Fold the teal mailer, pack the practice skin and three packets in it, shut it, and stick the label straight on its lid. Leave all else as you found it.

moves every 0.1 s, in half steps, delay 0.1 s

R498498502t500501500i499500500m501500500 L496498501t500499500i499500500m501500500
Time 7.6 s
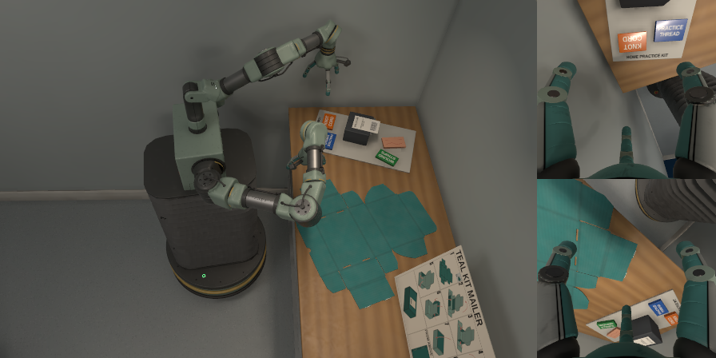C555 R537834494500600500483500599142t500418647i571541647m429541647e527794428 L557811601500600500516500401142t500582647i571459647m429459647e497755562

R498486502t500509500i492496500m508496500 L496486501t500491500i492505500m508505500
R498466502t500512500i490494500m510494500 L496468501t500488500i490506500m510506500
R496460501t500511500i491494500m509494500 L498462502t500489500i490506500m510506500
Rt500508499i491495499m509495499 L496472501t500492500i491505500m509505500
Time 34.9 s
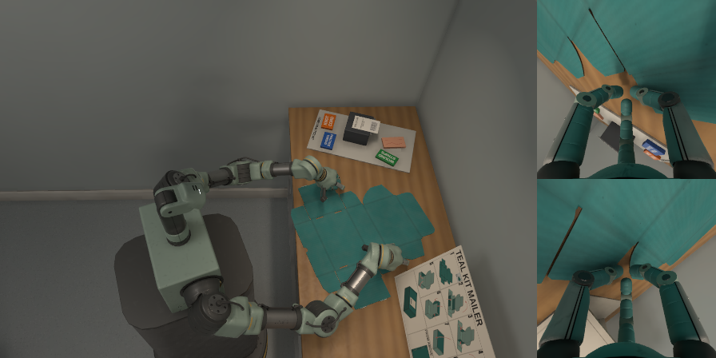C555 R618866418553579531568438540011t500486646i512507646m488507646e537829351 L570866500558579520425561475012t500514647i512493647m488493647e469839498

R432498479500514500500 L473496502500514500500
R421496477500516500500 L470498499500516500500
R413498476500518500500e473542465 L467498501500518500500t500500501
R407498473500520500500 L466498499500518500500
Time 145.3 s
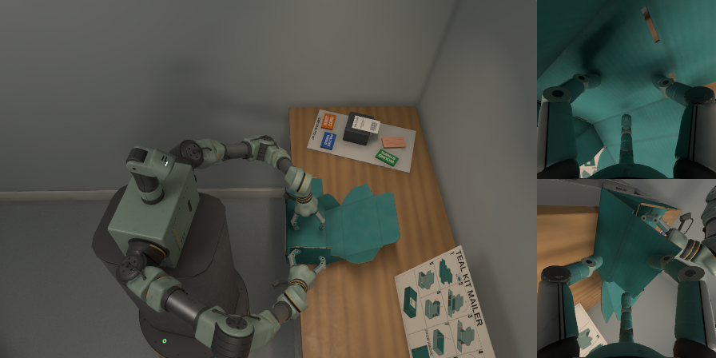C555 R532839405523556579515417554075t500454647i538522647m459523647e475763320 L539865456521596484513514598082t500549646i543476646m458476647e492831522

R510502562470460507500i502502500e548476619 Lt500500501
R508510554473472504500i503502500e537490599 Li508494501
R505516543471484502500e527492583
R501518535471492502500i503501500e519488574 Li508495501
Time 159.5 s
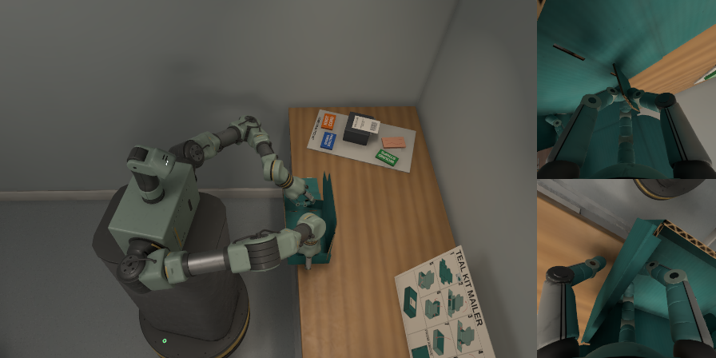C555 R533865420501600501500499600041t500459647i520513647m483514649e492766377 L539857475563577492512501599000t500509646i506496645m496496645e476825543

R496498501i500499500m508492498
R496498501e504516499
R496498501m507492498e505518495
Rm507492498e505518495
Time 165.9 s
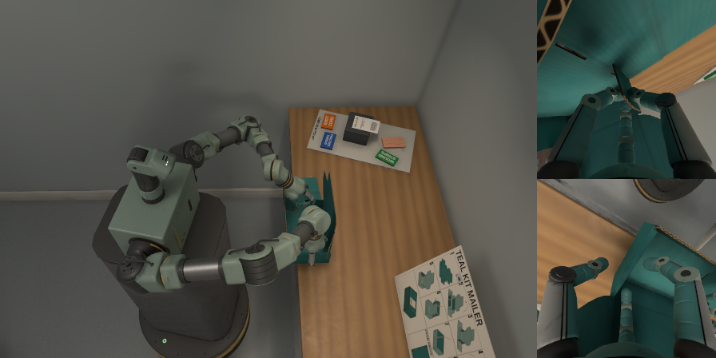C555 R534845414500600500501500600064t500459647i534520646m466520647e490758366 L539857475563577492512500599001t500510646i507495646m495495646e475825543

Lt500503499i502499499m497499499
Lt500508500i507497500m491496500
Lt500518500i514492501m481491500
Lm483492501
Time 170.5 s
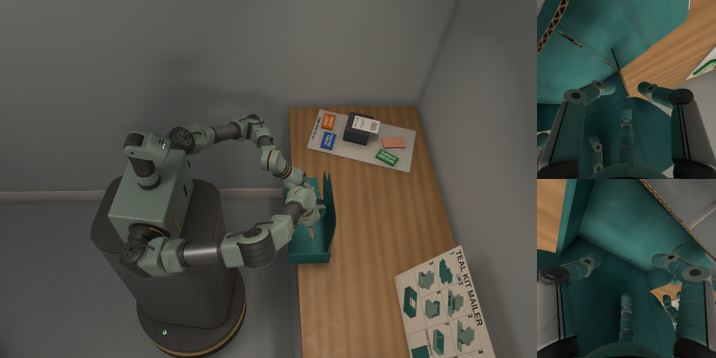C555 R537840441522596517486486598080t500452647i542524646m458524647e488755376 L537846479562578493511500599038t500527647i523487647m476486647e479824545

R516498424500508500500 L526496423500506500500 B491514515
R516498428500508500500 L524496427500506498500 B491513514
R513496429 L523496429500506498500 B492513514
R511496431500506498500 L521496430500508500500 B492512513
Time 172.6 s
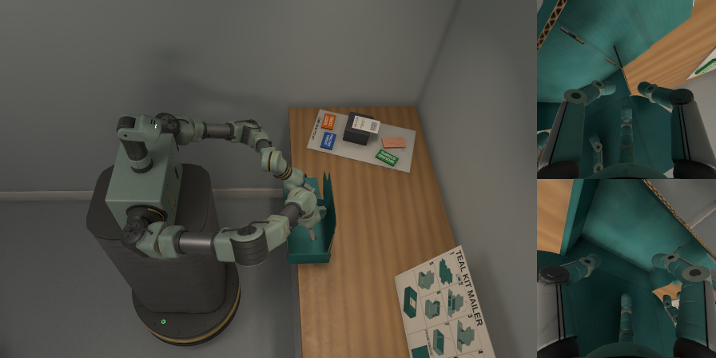C555 R537840440522596517486486598080t500452647i542524646m458524647e483756378 L537846478561579491512503599037t500526647i523487647m476486647e476828542

R496548499 L485488554428498547500t500495500i495503500m509505500
R496550499 L485488556426500547500t500496500i496502500e449512565
R496548499 L490492551426500547500t500495498i494504497m505503497e452520549
R498550498 L509514536430498544500t500498500i498501500m501501500e465534517
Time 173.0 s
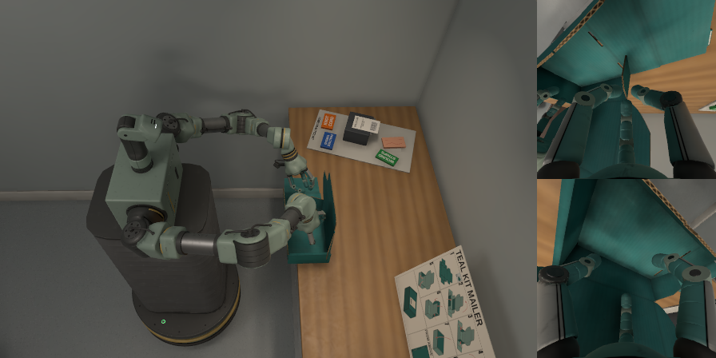C555 R537848439522596517487486598080t500452647i542524646m458524647e485761378 L534845486540582460504542590016t500516647i514492647m487492647e468828555

R498550498 L530540517435498540500
R498550498 L551566500441498537500t500501501i502499501
R498546498 L560576491446500534500
R496532497 L544558489462500522500
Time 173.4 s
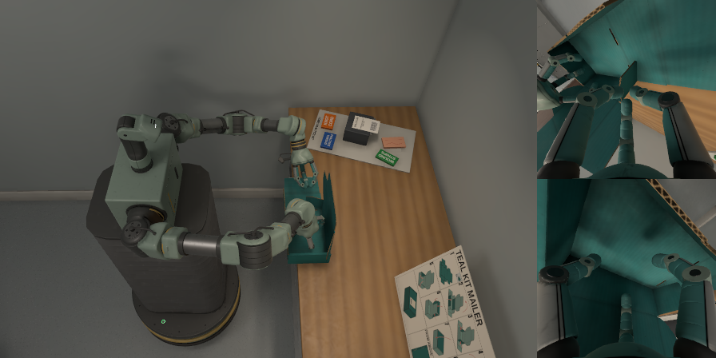C555 R537857439522596516487486598080t500452647i542524646m458524647e487766379 L538850490521568430489573568012t500514647i512493647m488493647e464834556

R496516497 L521532493
L505508497493498503500
hold
hold
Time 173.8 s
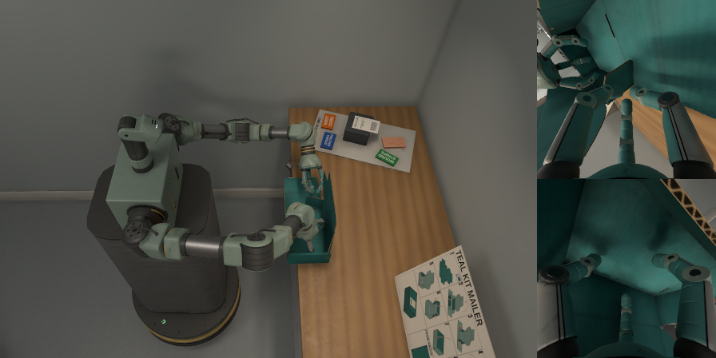C555 R537862439522596517487486598080t500452647i542524646m458524647e487769380 L544858488514557419482582554012t500514647i512493647m488493647e466837549

hold
hold
hold
L498498500
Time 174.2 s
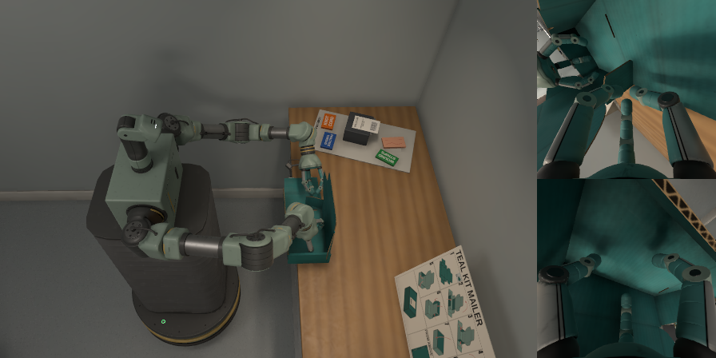C555 R537862439522596517487486598080t500452647i542524646m458524647e487769380 L544858488515557419481582554012t500514647i512493647m488493647e466837549

hold
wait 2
R498508498 L498500489500496502500
R498518498 L497502479500494502500
R498528498500498500500 L494506471502492502500
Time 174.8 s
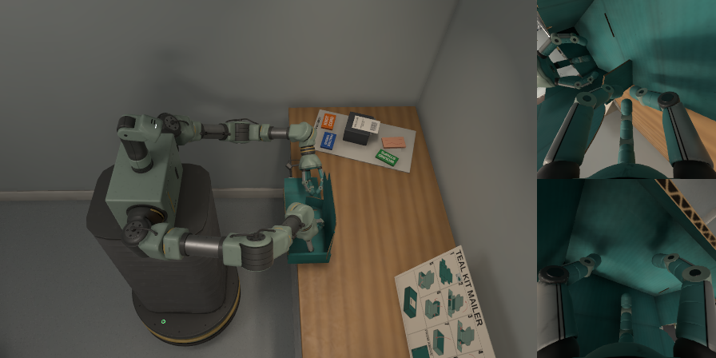C555 R537862439522596517487486598080t500452647i542524646m458524647e487769380 L544858488515557419480582554012t500514647i512493647m488493647e466837549

R498528498 L495506469501488504500
R496520497 L488504460502472511500
L482500451501454516500
L478500444501442520500
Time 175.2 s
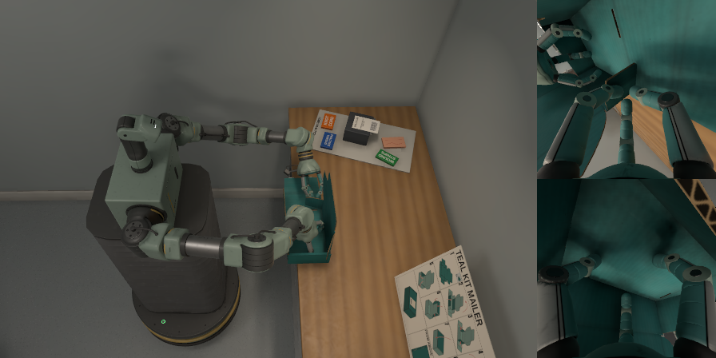C555 R537865439522596517486486598080t500452646i542525646m458524647e488772380 L543859482521559422471580552012t500514647i512493647m488493647e465839548

Ri501499501 L481498438501438520500e478532488
L490494438501438520500e492526472
Rt500499501 L494492434501442518500e507522457
Ri501499502 L500490435501444516500
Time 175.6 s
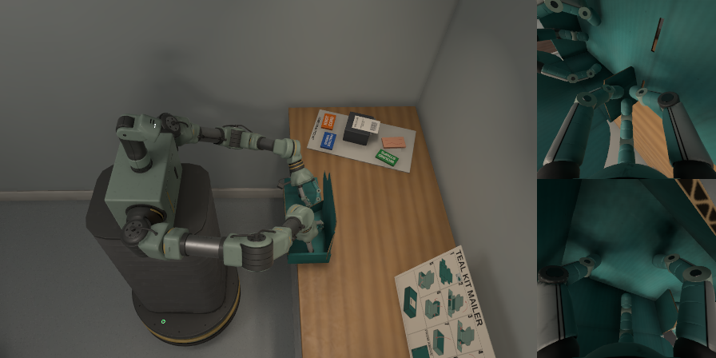C555 R537865439522596516486487598080t500452646i541525646m458524647e488772380 L541860473540563434446575539012t500514647i512494646m488493647e460844547

L506490436501446516500
Ri502499502 L516488440500448514500
Rt500499500 L523488447500452514500
L520492465500466510500m501498500
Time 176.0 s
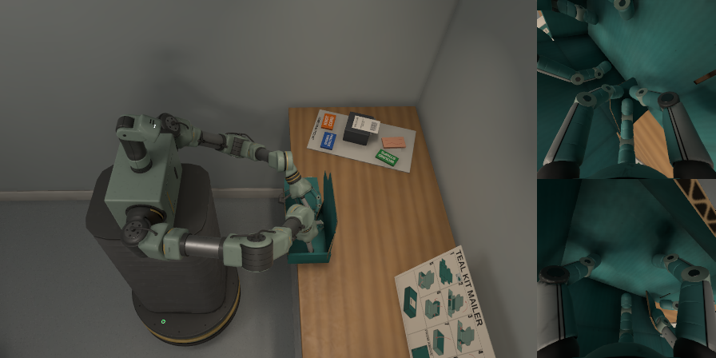C555 R537865439522596516486486598080t500452647i541524647m458524647e488772381 L543859463552568448430569520012t500514647i512493647m487494647e464847538

hold
hold
Rt500498500i503499501
Lm500498500
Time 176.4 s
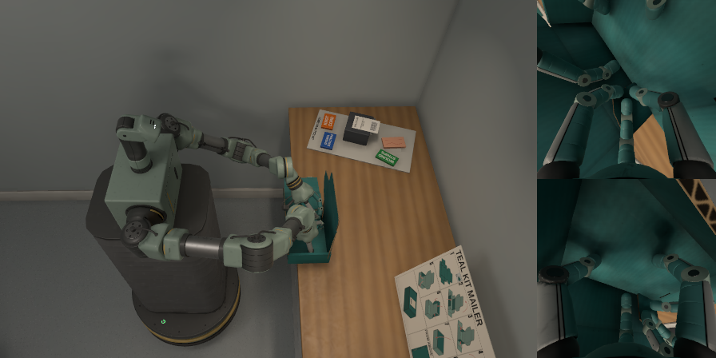C555 R537865439522596517486486598080t500452646i541525647m458524647e488772380 L545858460555570454426566512012t500514647i512493647m488494647e467847531

hold
hold
Ri504499501
Rt500499501 Lm500498500
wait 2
Lm499498501
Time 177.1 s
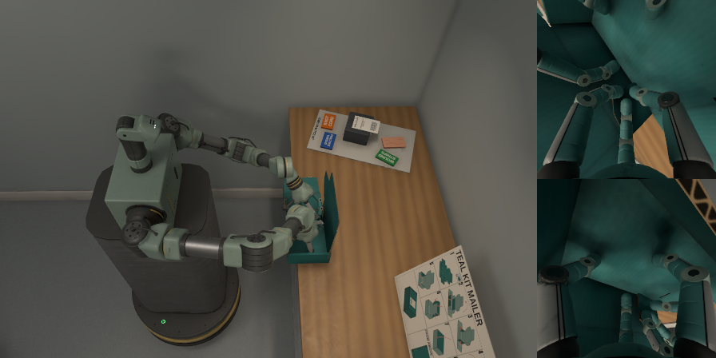C555 R537865439522596517486486598080t500452647i541524647m458524647e488772380 L545858460555570454426566512011t500514647i512493647m489493646e467847531

Ri504499500
L497498504500504498500m499498501
Rt500498500i505499500 L488502526499524492500m499498501
L479506553500548486500
L478508577499568480500e465486594
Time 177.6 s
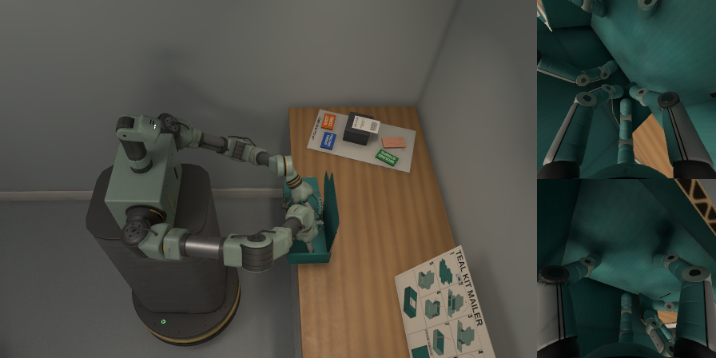C555 R537865439522596516487486598080t500452647i542525646m458524647e488772381 L544859462553569451428568517012t500514647i512493647m488492647e466847533

L486506587496580475500e472478585
Ri505499501 L498502589494584473500m499500500e488472561
L509498582494584471500m499501500
L511494560494562475500m500501500
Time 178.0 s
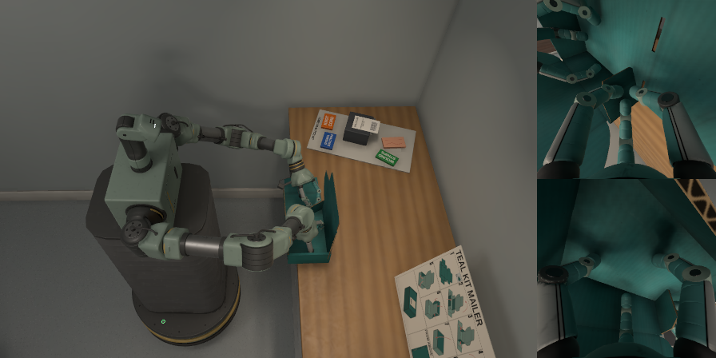C555 R537865439522596516487486598081t500451646i542524646m458524647e488772381 L541860476535562430452576543013t500514647i512493647m488492647e461844548

L505494531496536485500m500501500
hold
Ri505500502 L498496500500506498500
Rt500498501
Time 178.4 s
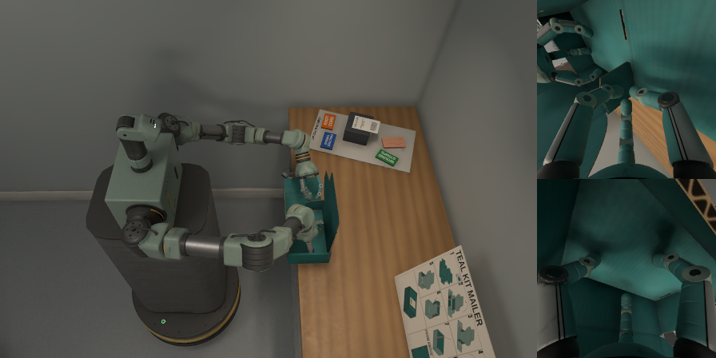C555 R537865439522596516487486598081t500451646i542524646m458524647e488772381 L542860482524558422469580550012t500514647i512493647m487492647e463840550

hold
hold
Ri506500501 L492484535500496500500
L481472572502492498500
Ri506501501 L449464591505482497500
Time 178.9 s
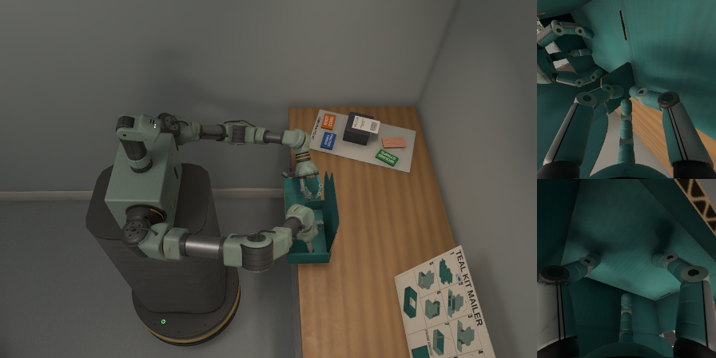C555 R537865439522596517486486598081t500451647i542524647m458524647e488772380 L542859482523558422469581551012t500514647i512493647m487493647e463840550

L418466580505474497500
L395474562507466495500
R497514495t500499500 L384484544507460495500e377506588
L378502519509456493500e377516563
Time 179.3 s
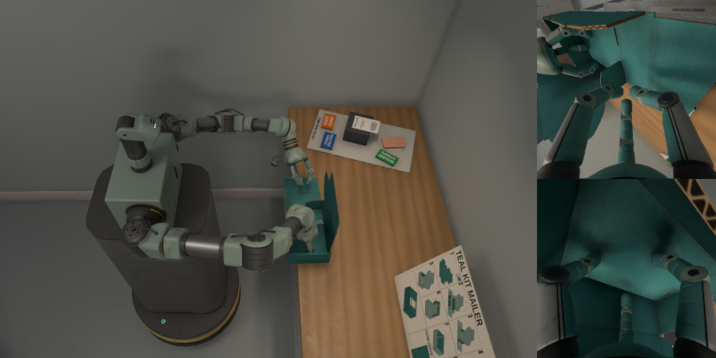C555 R537865439522596517487486598081t500451647i542524647m458524647e488772380 L531854497535560428464580548012t500514647i512493647m487493647e449839567

Ri507501500 L374518492509454493500e385534534
L383528469509456493500e405552501
R495514495 L401532450507460493500
L437536425503472494500
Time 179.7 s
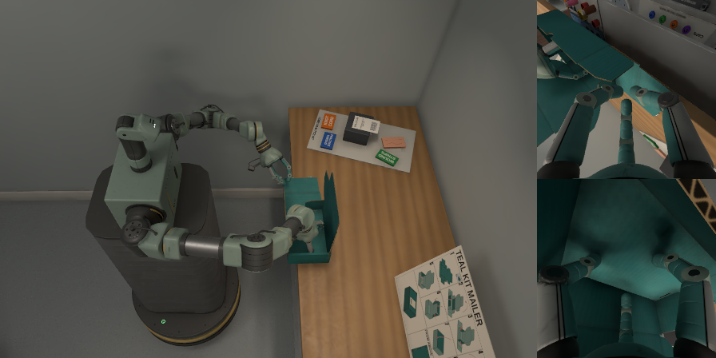C555 R537865439522596517487486598080t500452647i542524647m458524647e488772380 L511857499554562443455578543012t500514647i512493647m487493647e429843575

R495514493 L472538408
L511528429502502500500
L540512462504514503500
Rt500497501i507500501 L558500491505530505500
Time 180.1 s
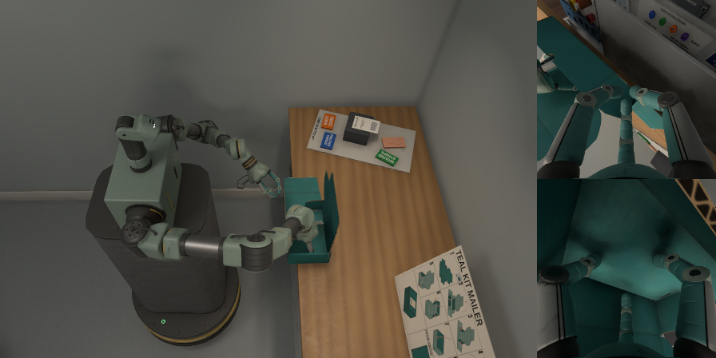C555 R537865439522596517486486598080t500452646i542525646m458524647e488772380 L505863486561561450452579538012t500514647i512493647m488493647e426856563

L565494498507542507500
Ri507499501 L568490495509548507500e590442508
Rt500496500 L567488488509548507500e593448490
L564488482509544506500m499500500e591458474
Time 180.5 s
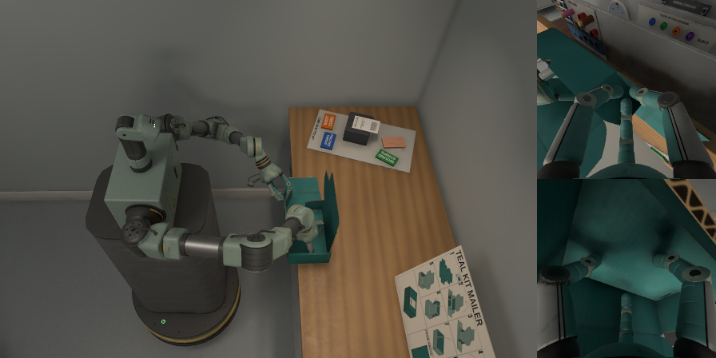C555 R537865439522596516487486598080t500452647i542525646m458524647e488772380 L514863485548566442458575551011t500514647i512493647m489493647e439848565

Rt500496500i508499501 L559490475509542506500
L544490462511544506500
L529490448513550506500
Rt500496501 L517490442515560504500i499498500
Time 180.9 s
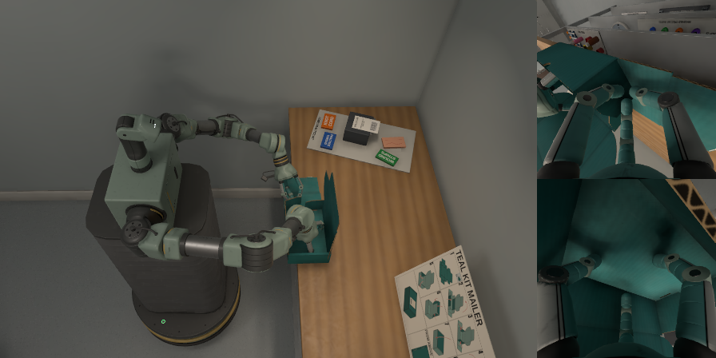C555 R537865439522596517487486598080t500452646i542525646m458524647e488772380 L524862481530570436471571564011t500514647i513495646m488494646e453841560

Ri508499501 L511490441516566502500
Rt500496501 L512488439516564501500i500496501
R495514495 L510490435516558501500
L498492435514542500500i501496501m500499500
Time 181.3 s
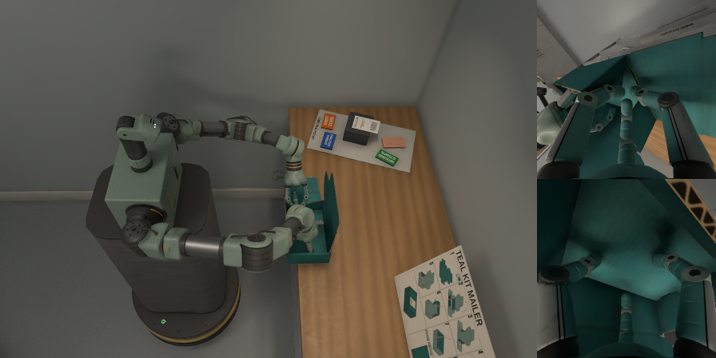C555 R537865439522596517487486598081t500452647i542524646m458524647e488772380 L526861472505576436495565576010t500514647i511495646m488494646e468834550

L487494439512528500500i502497501
Rt500495500 L485498457i502497501
L489498478504506499500
Li502499501
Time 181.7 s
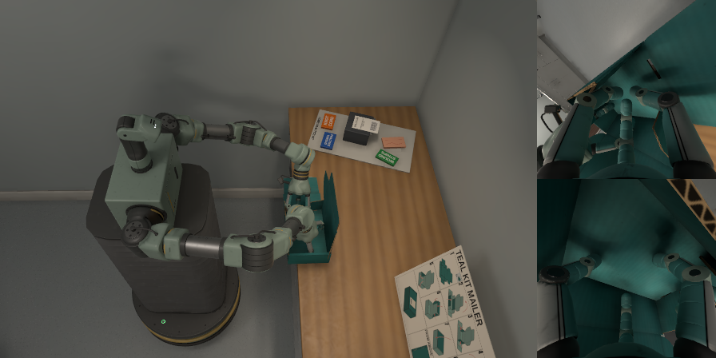C555 R537865439522596517487486598081t500452647i542524646m458524647e488772380 L525860463492581441511559580012t500514647i511492647m488493646e476829540

Li503500501
L498500498500500500500
hold
L498500498i503500500
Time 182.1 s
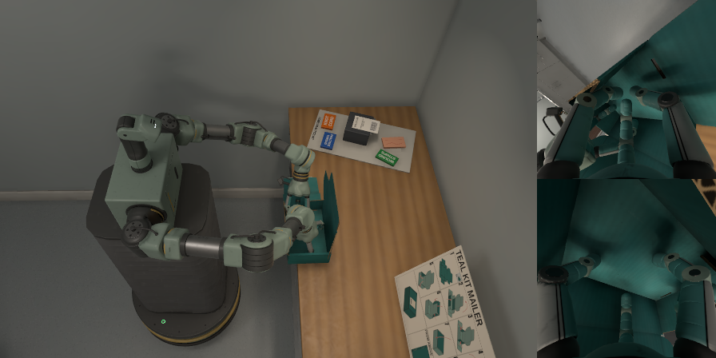C555 R537865439522596517487486598081t500451646i542524646m458524647e488772380 L525860462492581442512559580012t500514647i511492647m488493646e477829539

Li503500500
hold
Li504500501
Rt500496501 Li504501501
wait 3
Ri507500501
hold
hold
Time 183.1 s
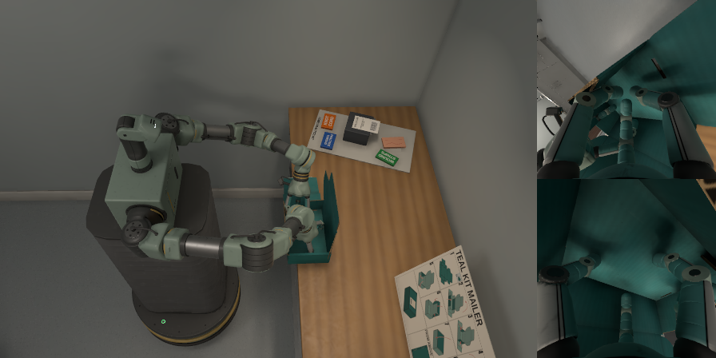C555 R537865439522596517487486598081t500451647i542524647m458524647e488772380 L525860462491581442511559580012t500514647i512493647m488493646e477829539

hold
hold
Li503501501
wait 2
Li503501501
Rt500495500
Ri506500501 L497500504500498500500
L504500525496490499500
L509502548492478499500
L504504567488458498500e443536566
L492506574484438499500i501500500e418550582
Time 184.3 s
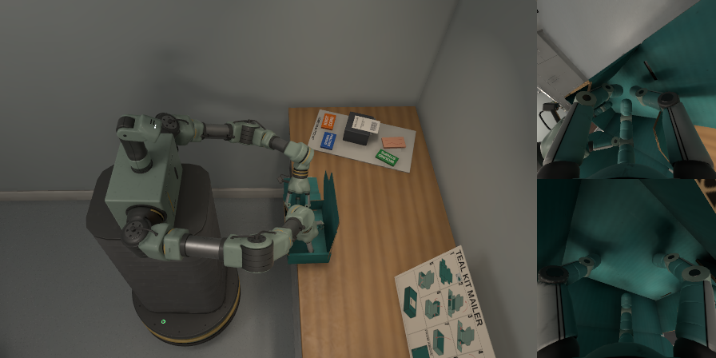C555 R537865439522596517487486598081t500451646i542524647m458524647e488772380 L526861466496579439505561579013t500514647i514494647m488493646e475830542

L488506575480426497500
L490504573479428495500i499500500
L499500559479464495500i499499500
L507496546478506497500i498499500
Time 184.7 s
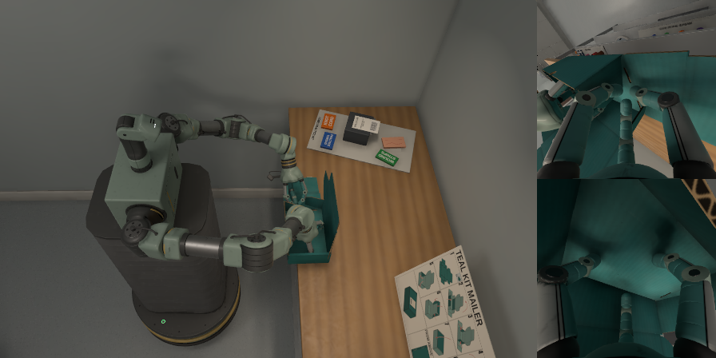C555 R537865439522596517486486598081t500451646i542524647m458524647e488772380 L526862479522572434477569568013t500514647i514494647m488493646e460838556

L515492533478536497500i498499499
L520492525481546495500
Rt500497500 L531490511485536496500
Rt500497501 L539492494
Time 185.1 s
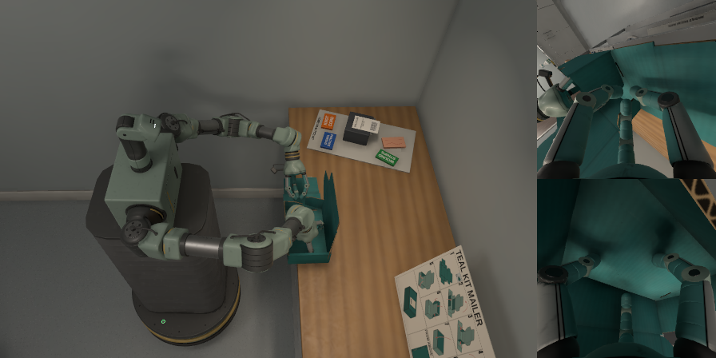C555 R537865439522596517486486598081t500451646i542524647m458524647e488772380 L528861485512563423490577562012t500514647i512493646m488493646e458838559

Ri507501501 L532494475
L518498460
L507498453
L504498450
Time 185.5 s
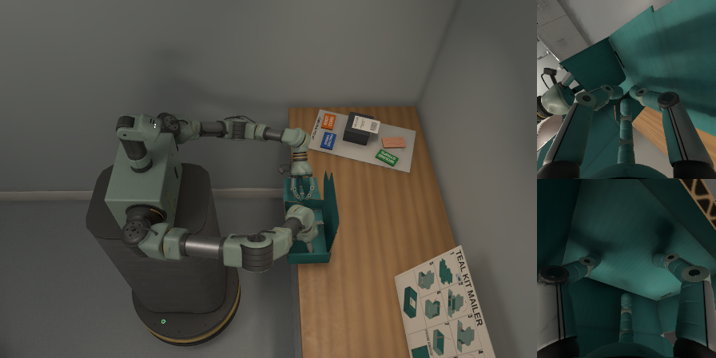C555 R537865439522596517487486598081t500451647i542525647m458524647e488772380 L533860481508561421494579561012t500514647i512493646m488493646e463837553

L500498449
Rt500497500 L500498451
L500498464
L499498484
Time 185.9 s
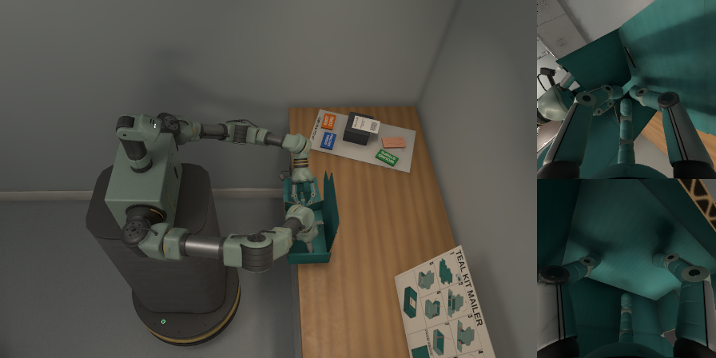C555 R537865439522596517487486598081t500451647i542525647m458524647e488772380 L533860473508561421494579561012t500514647i512493646m488493646e466838549

L498498514
Ri507500501 L496498540
L495498558
L496498562
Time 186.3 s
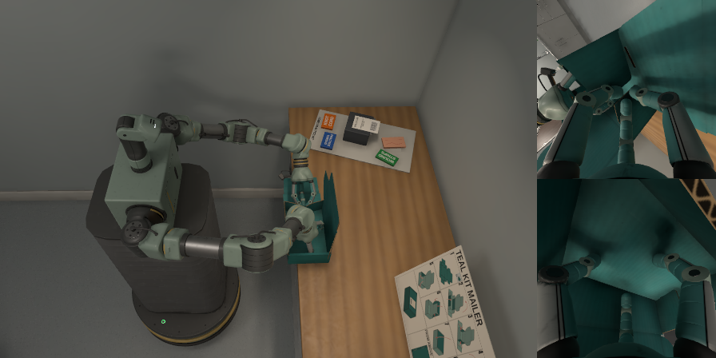C555 R537865439522596517487486598081t500451646i542525647m458524647e488772380 L533860475508561421494579561012t500514647i512493646m488493646e465837549

L497498544
hold
hold
hold
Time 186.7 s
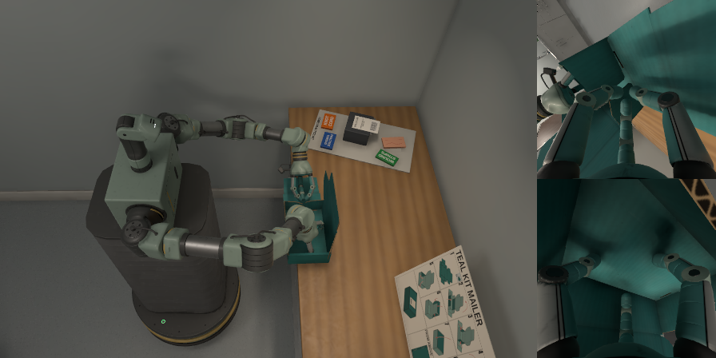C555 R537865439522596517486486598081t500451646i542524647m458524647e488772380 L533861483508561421494579561012t500514647i512493646m488493646e463836554

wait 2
Rt500498501 Le505488507
Le508476515
Le508466524
Le511462522
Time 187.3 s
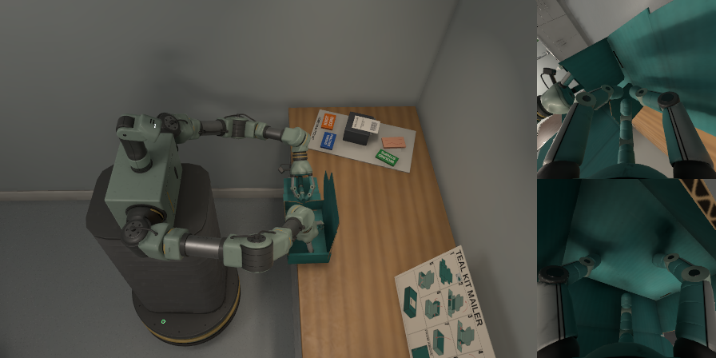C555 R537865439522596517487486598081t500451647i542525647m458524647e488772380 L533860483508561421494579561012t500514647i512493646m488493646e463835555

L491494517500496498500
Rt500498500 L481488546498488498500
L458488558496474497500e431492578
Ri507499500 L432488548492456497500e398500595
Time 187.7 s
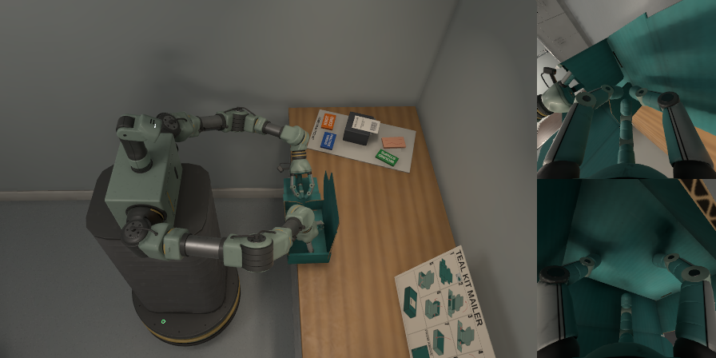C555 R537865439522596517487486598081t500452647i542525647m458524647e488772380 L532860485510561422493579561012t500514647i512493646m488493646e462830561

L410488528490442496500e377500596
L403488513488438496500e375500584
Rt500498500 L402486507486440496500e383508560
L413490500485442494500e391528537
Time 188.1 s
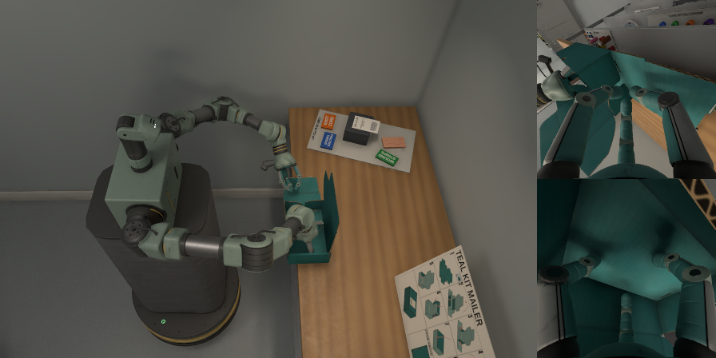C555 R537865439522596517487486598081t500451647i542524646m458524647e488772380 L520859493534558426477581553012t500514647i512493646m488493646e443829577

L432504497484444487500e394562504
L453516493483444481500e392600469
Ri507499501 L463528492481440477500e374640423
L465536492480434475500
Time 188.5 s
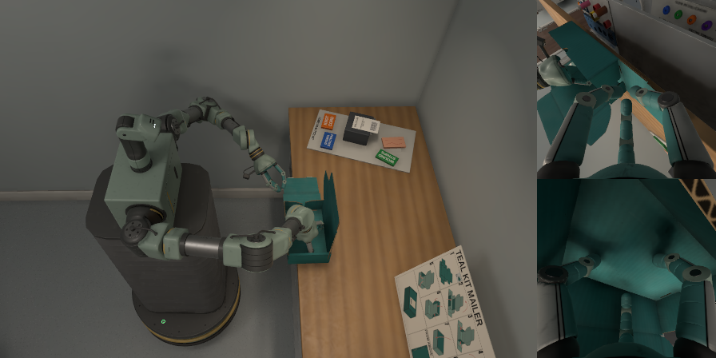C555 R537865439522596517487486598081t500451646i542525646m458524647e488772380 L508859493560549437467587537012t500514647i512493646m488493646e425838580

L476548496482428473500
L490562500484424473500
Rt500498501 L510576502490424476500
L526588500493426479500
